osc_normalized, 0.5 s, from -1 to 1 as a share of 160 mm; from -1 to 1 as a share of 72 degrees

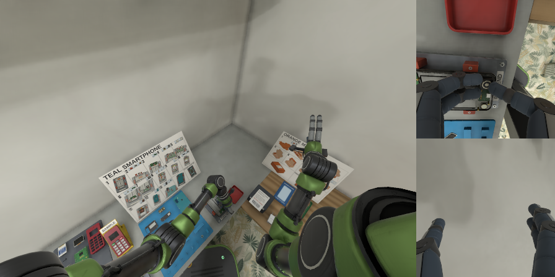R 500 -539 1274, 87 -46 20, -3 34 94, 126, tips 0 -75 146, 12 74 147, -12 74 147. L 366 -147 786, -6 -4 -100, -82 -57 7, 9, tips 0 13 129, 12 -13 130, -12 -13 131. Base. Camera 112 -13 1707, 67 -9 -73, -13 -99 0

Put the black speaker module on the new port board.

[0.000, 0.000, 0.000, 0.000, 0.000, 0.000, -1.00, 0.000, 0.000, 0.000, 0.000, 0.000, 0.000, 0.000, 0.000, 0.000, 0.001, 0.001, -0.002, 0.000, 0.000, 0.000, 0.83, 0.000, 0.033, 0.012, 0.000, -0.024, 0.008, 0.000, -0.026, 0.008, 0.000, 0.000, 0.000]
